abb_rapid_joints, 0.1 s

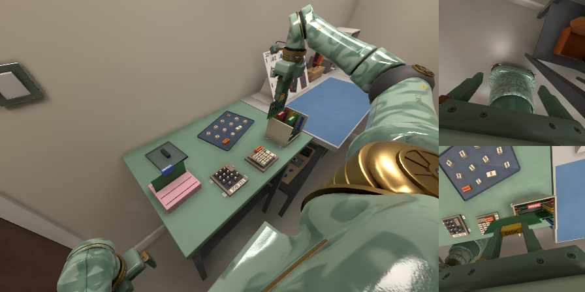R joints 104 88 -80 80 -140 132 -55, 382 -617 1075, 2 1 -100, -3 -100 -1, 39. L joints 10 -4 -30 113 66 -157 97, 341 72 781, 0 0 -100, 0 -100 0, 110. Torso joints 318. Base. Head -44 44. Camera 132 -57 1358, 52 -50 -70, -69 -72 0
T_ROB_R: MoveAbsJ [103.6,88.0,-79.9,80.4,-140.2,132.4,-54.8], vmax, fine, tool0;
T_ROB_R: g_MoveTo 38.9;
T_ROB_L: MoveAbsJ [9.8,-3.8,-30.2,112.6,65.7,-157.4,97.4], vmax, fine, tool0;
T_ROB_L: g_MoveTo 110.0;
Set_torso [318.4];
Set_base [0.0,0.0,0.0];
Set_head [-43.9,44.0];

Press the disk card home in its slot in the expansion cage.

T_ROB_R: MoveAbsJ [103.1,86.9,-79.4,69.1,-143.9,132.2,-65.4], vmax, fine, tool0;
T_ROB_R: g_MoveTo 0.3;
Set_base [-0.1,0.1,0.0];
Set_head [-43.8,44.1];
